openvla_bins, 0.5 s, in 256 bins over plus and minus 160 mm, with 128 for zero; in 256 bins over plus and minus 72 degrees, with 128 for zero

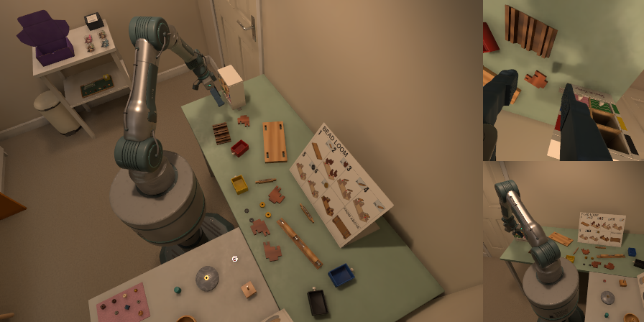R -128 -345 1491, 38 53 76, -33 -69 65, 73. Base. Camera 1164, -10 -56 -82

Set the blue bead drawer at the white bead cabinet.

193 173 76 118 129 141 207 128 128 128
